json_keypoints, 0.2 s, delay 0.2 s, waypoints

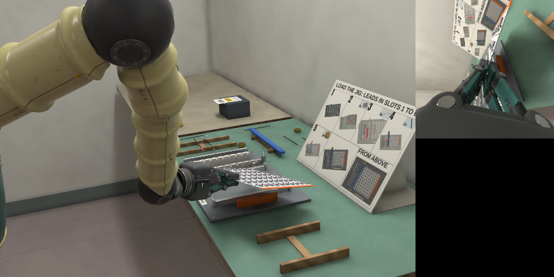R 719 -98 148, 85 43 -29, -24 -15 -96, 5. Base. Camera 356 -1127 642, 28 90 -33, 95 -32 -7
{"arm": {"points": [616.2, -149.8, 182.4, 721.8, -95.8, 160.0, 715.5, -99.7, 135.7]}, "base": [0.0, 0.0, 0.000]}

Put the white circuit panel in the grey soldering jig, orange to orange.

{"arm": {"points": [603.4, -79.4, 168.6, 715.8, -39.9, 151.3, 711.6, -42.0, 131.4]}, "base": [-0.7, 0.0, 0.000]}
